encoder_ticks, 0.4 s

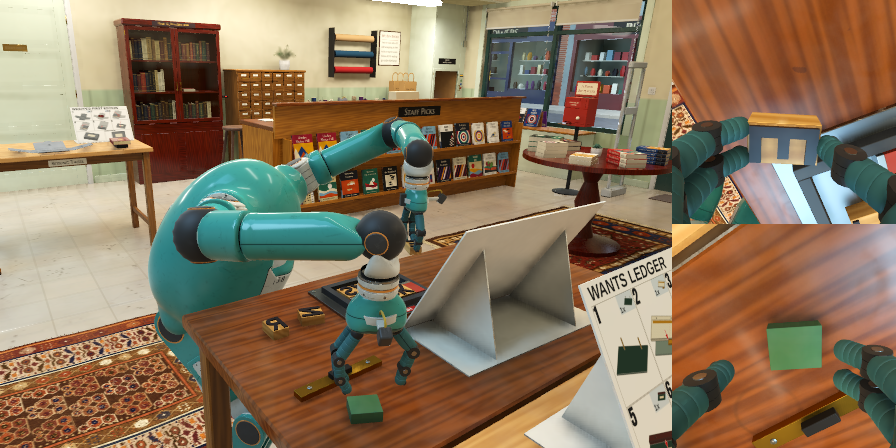R joints 113 95 -79 72 -77 97 -22, 525 -523 70, -1 1 -100, -90 -44 0, 70, tips 0 -44 145, 12 43 147, -12 43 147. L joints 140 57 -92 102 -65 84 10, 479 70 90, 1 -1 -100, 47 -88 1, 45, tips 0 31 145, 12 -31 146, -12 -31 146. Torso joints 369. Base. Camera 675 -1169 529, -30 90 -30, 95 32 2
3338,3125,1150,2866,1172,3148,1795,70,0,-44,145,12,43,147,-12,43,147,3643,2695,1006,3204,1309,3006,2158,45,0,31,145,12,-31,146,-12,-31,146,369,0,0,2048

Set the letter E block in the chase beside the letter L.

3326,3124,1147,2871,1169,3134,1784,70,0,-45,145,12,43,147,-12,44,147,3643,2694,1006,3203,1309,3007,2158,30,0,16,140,12,-18,144,-12,-18,144,369,0,0,2048
